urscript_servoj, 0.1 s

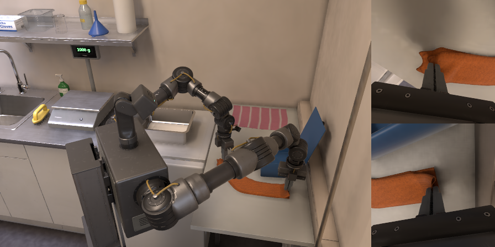R joints 102 -3 -137 39 -68 48 -98, 680 -156 35, -7 4 -100, 79 -60 -8, 3. L joints 110 20 -117 98 -63 17 -16, 540 154 34, -1 -7 -100, -6 -100 7, 2. Torso joints 702. Base. Camera -115 -951 1055, 32 78 -54, 91 -40 -4
servoj([1.7877, -0.0460, -2.3865, 0.6855, -1.1820, 0.8381, -1.7052]) # right
rq_move(249) # right
servoj([1.9135, 0.3492, -2.0458, 1.7191, -1.1079, 0.2912, -0.2716]) # left
rq_move(251) # left
set_torso([0.702])
set_base([0.000, 0.000, 0.0000])

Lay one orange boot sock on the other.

servoj([1.7481, -0.0654, -2.4149, 0.6402, -1.1469, 0.8471, -1.6961]) # right
rq_move(255) # right
servoj([1.8898, 0.3425, -2.0772, 1.7047, -1.0725, 0.2642, -0.2804]) # left
rq_move(255) # left
set_base([0.000, 0.000, 0.0002])
